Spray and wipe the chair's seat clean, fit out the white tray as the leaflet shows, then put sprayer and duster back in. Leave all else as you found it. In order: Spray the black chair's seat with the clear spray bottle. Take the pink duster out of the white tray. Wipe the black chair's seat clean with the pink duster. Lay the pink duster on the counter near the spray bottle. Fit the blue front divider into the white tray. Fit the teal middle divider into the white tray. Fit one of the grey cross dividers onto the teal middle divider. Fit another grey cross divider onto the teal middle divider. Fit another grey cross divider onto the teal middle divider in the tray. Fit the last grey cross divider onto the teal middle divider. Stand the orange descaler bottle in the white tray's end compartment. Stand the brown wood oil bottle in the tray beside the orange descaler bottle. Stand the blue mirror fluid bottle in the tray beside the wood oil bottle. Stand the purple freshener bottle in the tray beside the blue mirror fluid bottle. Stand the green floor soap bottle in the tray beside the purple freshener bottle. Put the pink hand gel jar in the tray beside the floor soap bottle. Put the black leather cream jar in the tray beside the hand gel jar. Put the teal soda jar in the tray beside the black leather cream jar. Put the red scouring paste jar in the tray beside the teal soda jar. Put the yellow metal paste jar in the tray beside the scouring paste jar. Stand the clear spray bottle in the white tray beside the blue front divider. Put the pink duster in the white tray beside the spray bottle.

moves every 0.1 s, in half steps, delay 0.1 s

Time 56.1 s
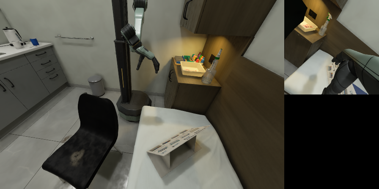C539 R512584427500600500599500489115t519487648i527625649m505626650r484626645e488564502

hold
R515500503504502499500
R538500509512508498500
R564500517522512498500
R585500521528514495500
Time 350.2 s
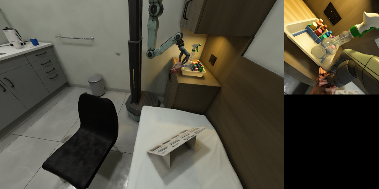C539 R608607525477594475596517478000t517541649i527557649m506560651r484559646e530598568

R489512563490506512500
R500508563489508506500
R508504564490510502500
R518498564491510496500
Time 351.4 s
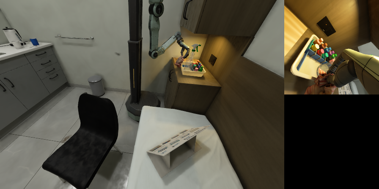C539 R628603560490591460585487449000t516541649i527557649m506561651r484559646e536598568

R559480511492512467500
R560480505492512467500
R559478501494510469500
R560478497494510469500
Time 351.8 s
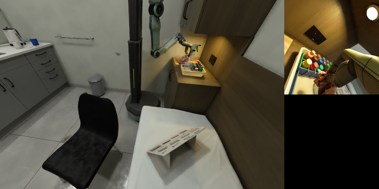C539 R642599562508589454574464443000t516541649i527557649m506561651r484559646e542598571

R562478493492510467500
R555480490493508471500
R544484488494506477500
R525490491495504485500
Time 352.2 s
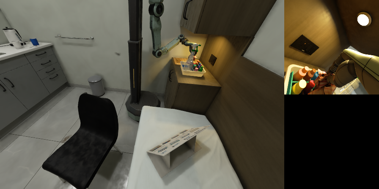C539 R655594560523583449560446441000t516541649i527557649m506561651r484559646e548597573

R508498499
Rm500488494
hold
hold
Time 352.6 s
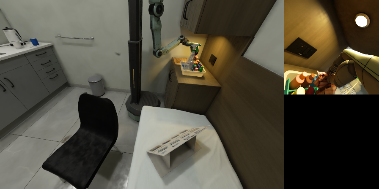C539 R657593559526581447557443441000t516541649i527557649m505561651r484559646e549597574

hold
hold
hold
hold
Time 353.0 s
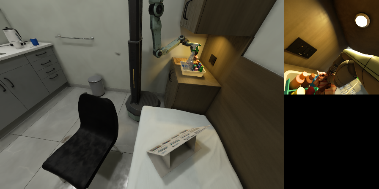C539 R657593559526581447557443441000t516541649i527557649m505561651r484559646e549597574

hold
hold
hold
hold
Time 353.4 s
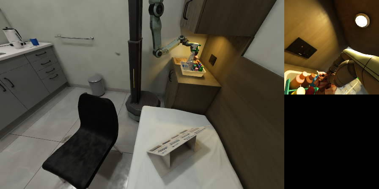C539 R657593559526581447557443441000t516541649i527557649m505561651r484559646e549597574

hold
hold
hold
hold
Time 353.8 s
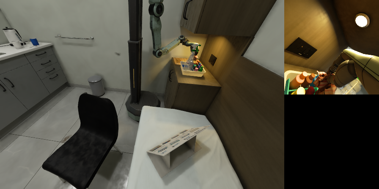C539 R657593559526581447557443441000t516541649i527557649m505561651r484559646e549597574

hold
hold
R496518499502500500500
R490538500502500502500
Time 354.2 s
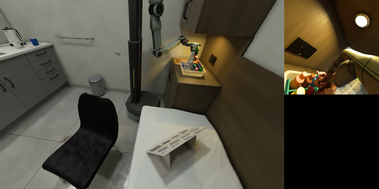C539 R657593560527581448557443441000t516541649i527557649m505561651r484559646e549597574

R488548500503500504500
R486548503503500504500
R486548503503500504500
R486546503505500503500
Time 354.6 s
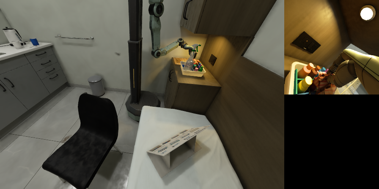C539 R654604560525582449558445440000t516541649i527557649m505561651r484559646e544598572

R480540502505500503500
R474532501505500503500
R472528501505500505500
R470528504505500505500
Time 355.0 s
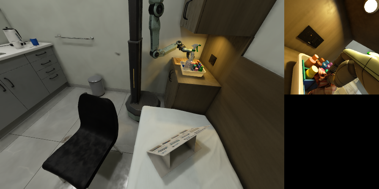C539 R650612560523585452559449438000t516541649i527557649m505561651r484559646e540598570

R474528503505500505500
R478528502507500507500
R484530501507500507500
R488530500507500507500
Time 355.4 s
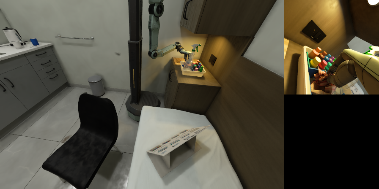C539 R644619561519588456562454436000t516541649i527557649m505561651r484559646e535598568

R490530500507500507500
R492528500505500507500
R496518501
hold
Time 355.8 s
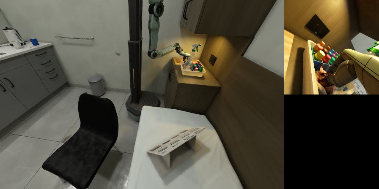C539 R642625561514590460564460434000t516541649i527557649m505561651r484559646e533599567

hold
hold
Rt506529489i499489495m501492495r500502500
Rt505514495i500505501m500504498r500509500
Rt504495499i500517501m500516499r499523502
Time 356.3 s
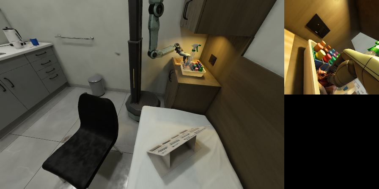C539 R642626561514590460564460434000t516542649i528558649m505561651r484560646e533599567

Rt503488500i499518500m501514500r500518501
Rt502483501i499520499m501515499r501509499
Rt500490501i500513500m501509500r500505498
Rt500497500i500506500m500505500r500504499
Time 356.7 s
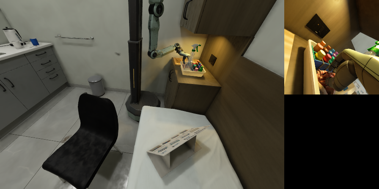C539 R642626561514590460564460434029t520531649i527579650m505579649r484578646e533599567

hold
R500488498t500501500i500499500
R500470498
R500456500
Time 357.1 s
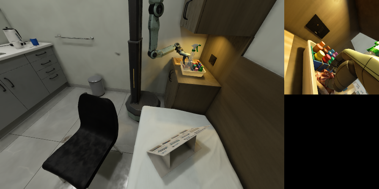C539 R642624561515590460564460434033t520530649i527582650m505582650r484582645e533599567

R500448500
R500444500
R500444500
R500458500
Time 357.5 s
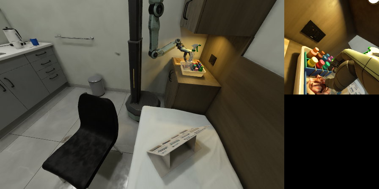C539 R642612561515591460564461434032t520530649i527582650m505582650r484582645e536598568

hold
hold
hold
hold
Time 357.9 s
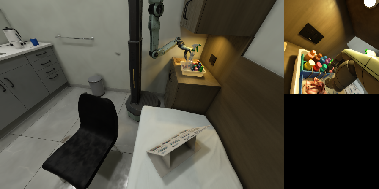C539 R642608561515590460564461434032t520530649i527582650m505582650r484582645e537598569

R498480500502500500500t500496500i500504500m500504500r500504500
R494464503t500493500i500507500m500507500r500507500
R487464508502500498500t500490500i500510500m500510500r500510500
R480472514502498498500t500489500i500511500m500511500r500511500
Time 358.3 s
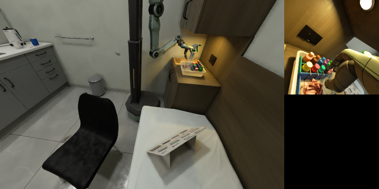C539 R641603562515591461564461434042t520526649i527587650m505587650r484587645e538598569

R470480522503498495500t500489500i500511500m500511500r500511500
R458486528503498493500t500489500i500511500m500511500r500511500
R450492536505496493500t500489500i500511500m500511500r500511500
R445494541507494493500t500488500i500511500m500511500r500511500
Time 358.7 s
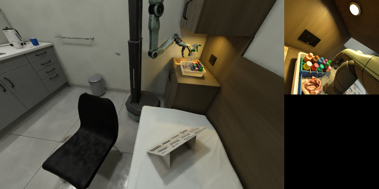C539 R634599567520591463563459434069t519512649i527601650m505601650r484601645e535598568

R443498541506496491500t500491500i500508500m500508500r500508500
R445500541507496493500
R452498535505496495500
R462498527505496495500
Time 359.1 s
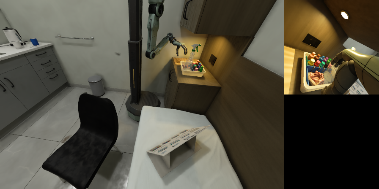C539 R622598577527591468563458434089t519502649i527610650m505610650r484611645e527598562

R480498514
hold
hold
hold
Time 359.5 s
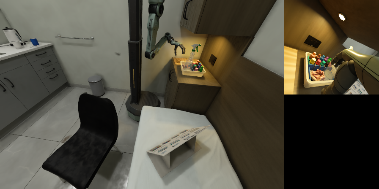C539 R618598579530591470563458435090t519501649i527610650m505610650r484611645e525598559

R500500502
hold
hold
hold
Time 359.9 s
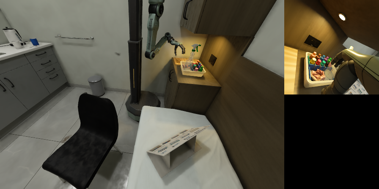C539 R618598580529591470563458434090t519501649i527610650m505610650r484611645e525598559

hold
hold
hold
hold
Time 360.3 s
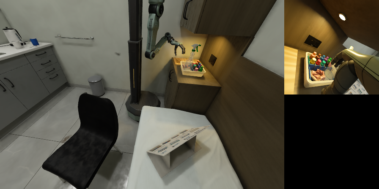C539 R618598580529591470563458435090t519501649i527610650m505610650r484611645e525598559

hold
